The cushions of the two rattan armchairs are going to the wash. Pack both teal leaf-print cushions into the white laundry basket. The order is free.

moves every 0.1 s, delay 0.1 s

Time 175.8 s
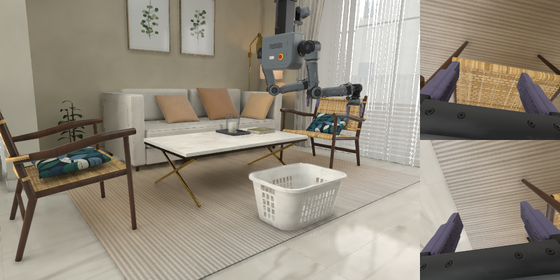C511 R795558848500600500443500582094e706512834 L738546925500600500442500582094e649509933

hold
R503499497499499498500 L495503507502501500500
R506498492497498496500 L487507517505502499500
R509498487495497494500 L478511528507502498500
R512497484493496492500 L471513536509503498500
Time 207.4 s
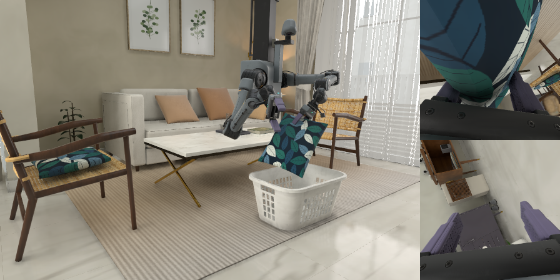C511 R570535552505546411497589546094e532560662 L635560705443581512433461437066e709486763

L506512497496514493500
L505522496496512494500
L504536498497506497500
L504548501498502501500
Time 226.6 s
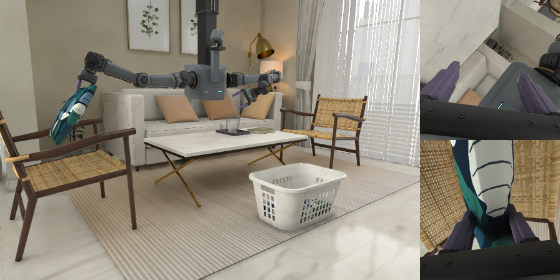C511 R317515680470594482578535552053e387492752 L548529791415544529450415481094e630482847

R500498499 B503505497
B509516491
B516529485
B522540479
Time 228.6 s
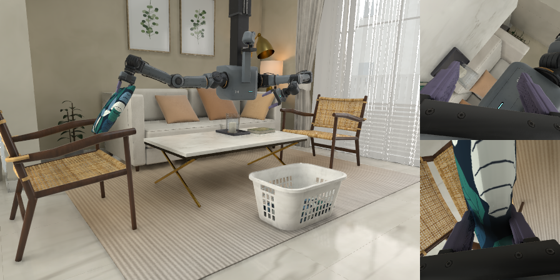C511 R366515720467593485583536542053e444493784 L608529804419544539448415487094e696482851

B501566503
B500565503
B500563503
B501559502
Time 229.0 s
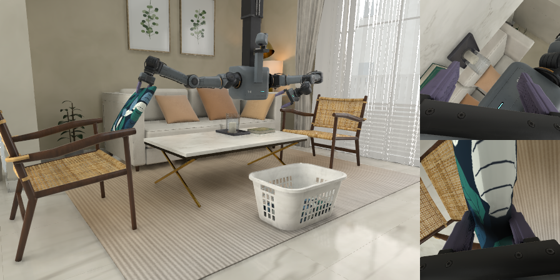C511 R394515733467593485583536543053e471493797 L635529819418544538448415486094e722482866

B501553502
B500546502
B500539502
B501531502
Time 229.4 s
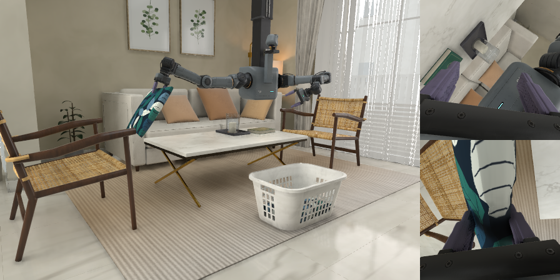C511 R417515744467593485582536544053e492493808 L657529831418544537448416486094e744482879

B501521501
B500511500
hold
hold
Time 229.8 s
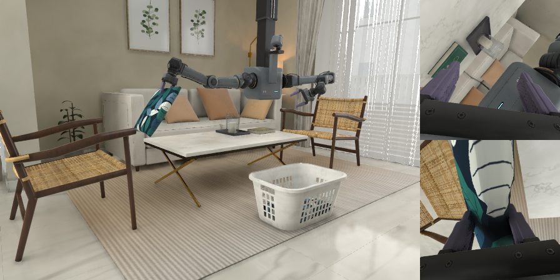C511 R426516748467593485582536544053e502493813 L667529837418544537448416486094e753482885

hold
hold
hold
R501500500
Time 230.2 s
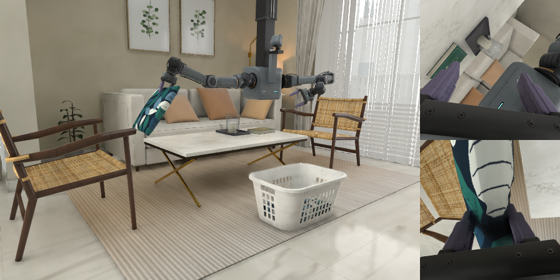C511 R425515748467593485582536544053e501493813 L665529836418544537449415486094e752482884

hold
R498497499
hold
hold
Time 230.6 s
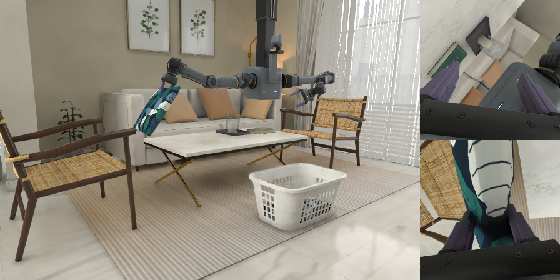C511 R425515748467593485582536544053e501493813 L665529836418544537449415486094e753482885

R509505490500496501500
R518511480500492502500
R526517471500489502500
R531519465499488501500
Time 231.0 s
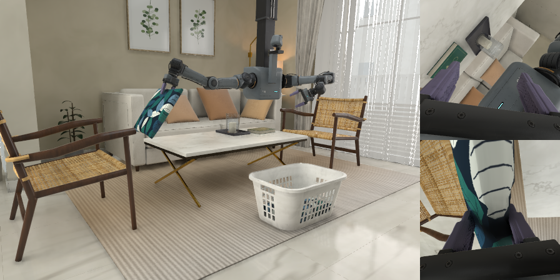C511 R429518744467593483579537549053e503496811 L665529836418544537449415486094e753482885

R534519464499487502500
R536518465499487502500
R537518466499487502500
R538517467499488501500
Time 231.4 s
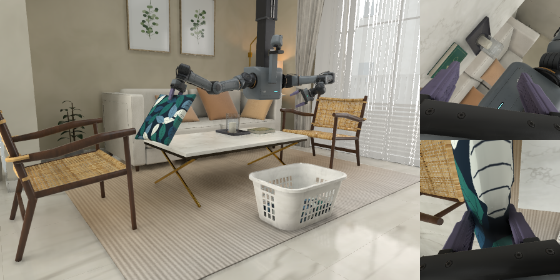C511 R444527728470592477567538563053e510505804 L665529836418544537449415486094e753482884

R539516468499488501500
R541516469499488502500
R542515471499489502500
R543514473499489501500
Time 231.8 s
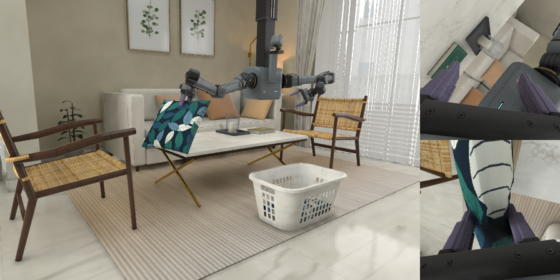C511 R462535714473592471554539575053e517511799 L665529836418544537449415486094e753482884

R545513474499489501500
R546513476499489501500
R547513478498489501500
R547512479498489501500
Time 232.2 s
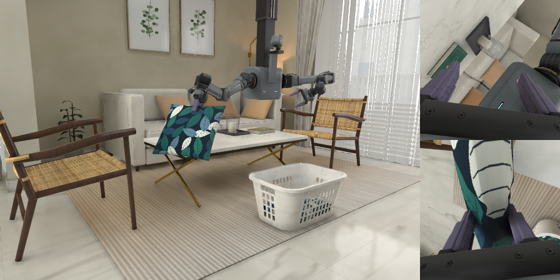C511 R482542703477592467540539583053e526517795 L665529836418544537449415486094e753482884

R548512481499490501500
R549511483499490501500
R550510485499490500500
R551510487498490500500
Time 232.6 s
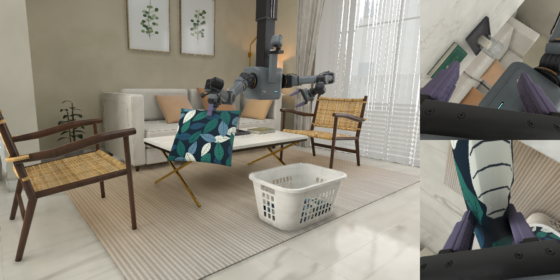C511 R504548694482591463525540588053e535522792 L665529836418544537449415486094e753482884

R551510490498489501500
R551510492499489501500
R552509493499490500500
R552508495498490500500
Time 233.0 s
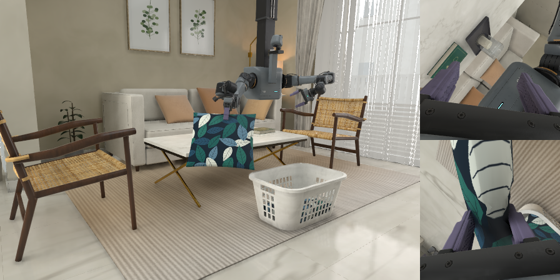C511 R527553689488591460511541591053e544527790 L665529836418544537449415486094e753482884

R552508497498490500500
R553508499499490500500
R553508502499489500500
R553508504498489500500
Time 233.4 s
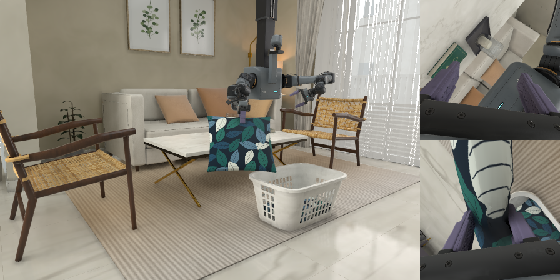C511 R551557688494591458497542591053e554532789 L665529836418544537449415486094e753482884

R553507505498490500500
R552507507499490500500
R552506509499489500500e524513507
R552506511498489500500
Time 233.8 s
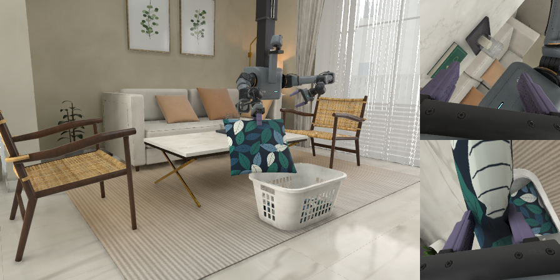C511 R575561690501590457482542589053e565537791 L665529836418544537449415486094e753482884

R552506513498489499500
R551506514498489499500
R551506516498489500500
R550507518499489500500
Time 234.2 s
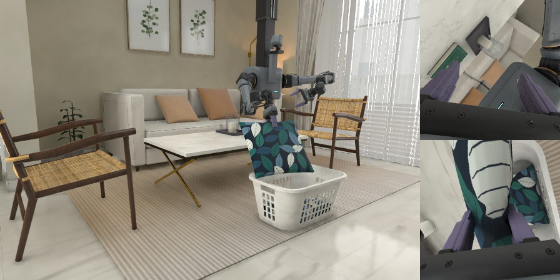C511 R598565696509590457467544584053e575542794 L665529836418544537449415486094e753482884

R550506519499488499500
R549508519499488499500
R542517518498489499500
R533529515498491499500
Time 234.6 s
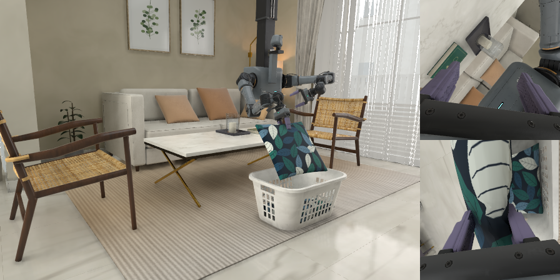C511 R621569704516590459453544576053e583545798 L665529836418544537449415486094e753482884

R517541509498495499500
R503548504
R497551502498500498500
R496552501497500498500e477512512
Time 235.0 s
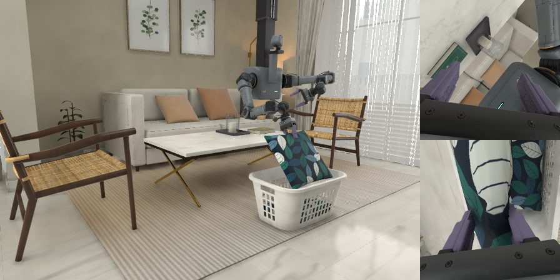C511 R631586709520589460446545572053e576550802 L665529836418544537449415486094e753482885

R497552502496500498500
R497550503496500497500
R495543503496501497500
R494536502496501498500
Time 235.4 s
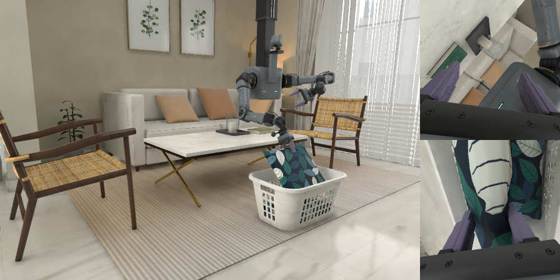C511 R630610711522588457447548570052e569554806 L665529836418544537449415486094e753482885

R494532502496500498500
R495529502496500497500
R496524503496500497500
R497518503496500498500
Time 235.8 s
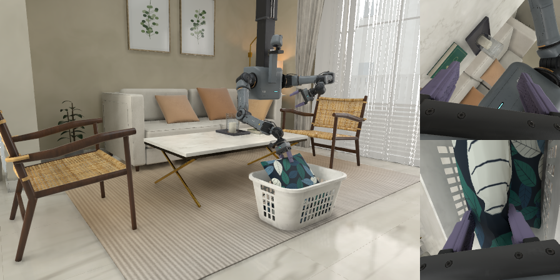C511 R628625712525585454449552568052e566556809 L665529836418544537449415486094e753482884

R498509501
hold
hold
hold
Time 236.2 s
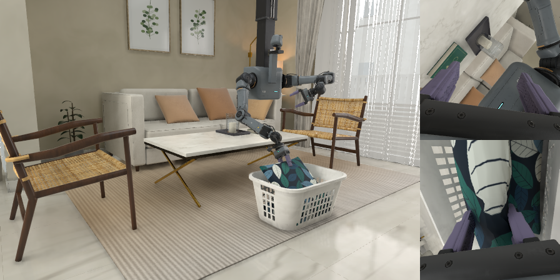C511 R627631714526583451449555567052e565557811 L665529836418544537449415486094e753482885

R501500499500500499540
R501501499500500499540
R500500499500500500540
R500499499499500500540
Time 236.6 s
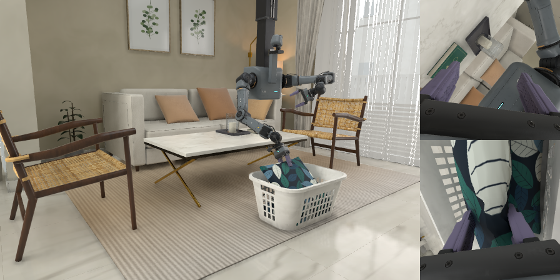C511 R627631713527583452450555567052e566557810 L665529836418544537449415486094e753482884

R500499499499500500532
hold
hold
hold
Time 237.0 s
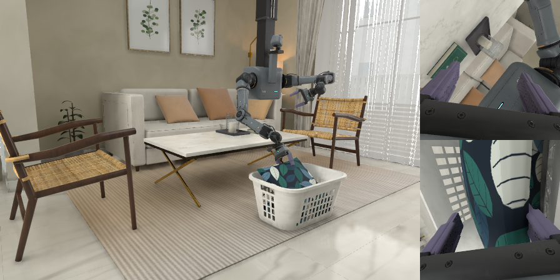C511 R627631713526583451450555567094e565557811 L665529836418544537449415486094e753482884

R500499500
R498493503
R495485507
R492478510e485507512
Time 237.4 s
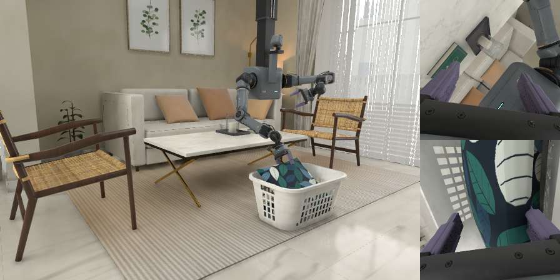C511 R626628714526583451450555567094e564558811 L665529836418544537449415486094e753482885

R491473512
R492465512500501499500
R492458511
R494453510501500500500
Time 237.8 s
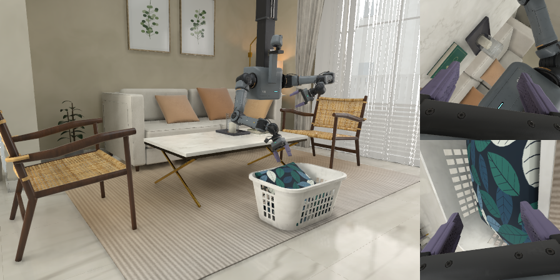C511 R623614720527583451451556567094e557560817 L665529836418544537449415486094e753482885

R496451508
R497457504
R499467501
R500482500
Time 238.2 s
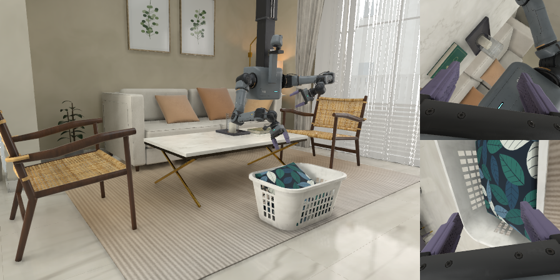C511 R621594723527583451451555567094e557561818 L665529836418544537449415486094e753482885

R501495500
hold
hold
hold
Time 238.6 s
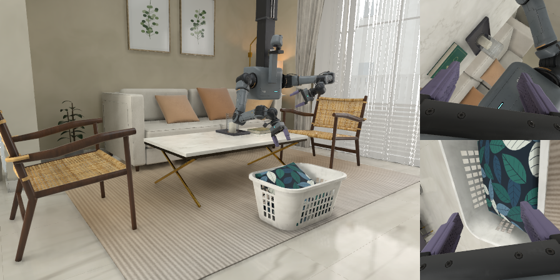C511 R621592723527583451451555567094e559561817 L665529836418544537449415486094e753482885

hold
hold
R501500500
hold
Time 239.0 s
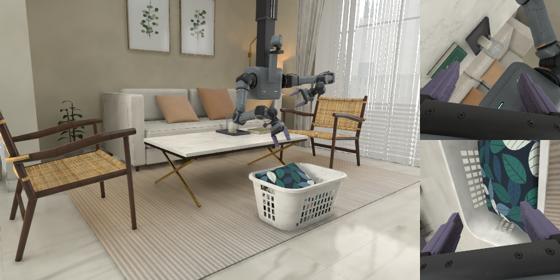C511 R621592723527583451451555567094e559561817 L665529836418544537449415486094e753482885

hold
hold
hold
hold
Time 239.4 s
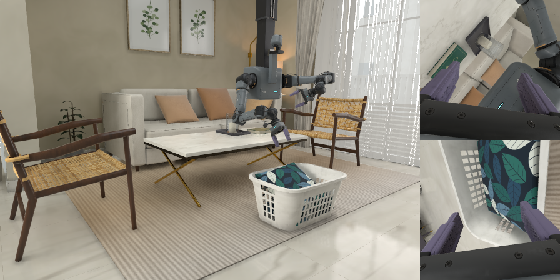C511 R621592723527583452451555567094e560561817 L665529836418544537449415486094e753482885

done
